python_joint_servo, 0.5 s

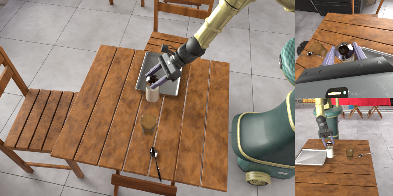R joints -13 54 -1 102 151 31 15, 702 193 152, 69 40 -60, 50 -87 1, 54. Torso joints 676. Camera 585 839 944, 12 -57 -81, -98 -20 0
arm.servo_j([-0.222, 0.943, -0.017, 1.776, 2.636, 0.540, 0.258])
arm.gripper.move(0.054)
torso.move(0.676)

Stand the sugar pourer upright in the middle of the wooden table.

arm.servo_j([-0.235, 1.017, -0.012, 1.742, 2.674, 0.572, 0.220])
arm.gripper.move(0.044)
